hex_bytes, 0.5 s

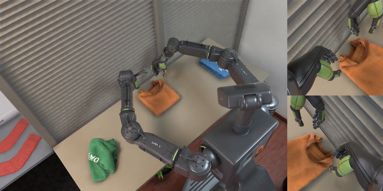R -38 1191 1058, 9 97 -24, -90 18 39, 33, tips 15 23 124, 21 71 125, 4 71 125, -12 72 122, -28 74 109. L -169 1185 952, 22 97 -12, 25 -17 -95, 32, tips 15 -23 125, 21 -70 125, 4 -71 125, -13 -71 122, -27 -73 109. Base. Camera 1290, -9 79 60, 99 12 0

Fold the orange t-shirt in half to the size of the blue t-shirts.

9026FF8477406AC50C9BC7FF7F480080181C8007FF81C8017FF80F8017FF81A8008F59FD87C998725720C0F8037BB7F580782780080082880080082C8007FF82D800800800800
